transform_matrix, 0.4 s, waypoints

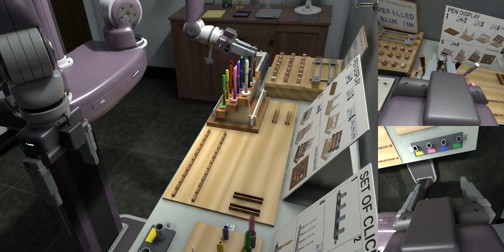R 251 -341 1095, 0 0 -100, 0 -100 0, 94. L 421 402 1046, 94 -1 -34, -1 -100 0, 23. Base. Camera 612 -634 1459, -33 76 -56, 93 35 -8
right matrix: 1.000 0.000 -0.001 0.251 0.000 -1.000 0.000 -0.341 -0.001 0.000 -1.000 1.095; gripper: 0.094
left matrix: 0.345 -0.012 0.939 0.421 -0.004 -1.000 -0.011 0.402 0.939 0.000 -0.345 1.046; gripper: 0.023
base: 0.000 0.000 0.000

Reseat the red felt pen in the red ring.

left matrix: 0.380 -0.010 0.925 0.372 -0.009 -1.000 -0.007 0.403 0.925 -0.006 -0.380 1.061
